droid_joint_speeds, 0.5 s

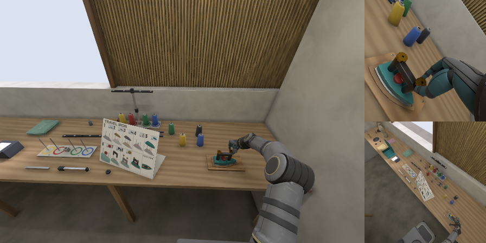R joints 33 53 22 74 12 26 -50, 630 -124 909, 1 0 -100, 96 27 0, 11, tips 13 22 104, 13 54 105, 6 37 53. Torso joints 584. Base. Camera 27 162 1575, 80 3 -59, 4 -100 0

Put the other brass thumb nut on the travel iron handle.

[0.00, 0.03, 0.00, -0.01, 0.00, -0.02, -0.01, 1.00, 0.000, 0.000, 0.000, 0.000, 0.000, 0.000, 0.000, 0.000, 0.000, 0.000, 0.000, 0.000, 0.000]
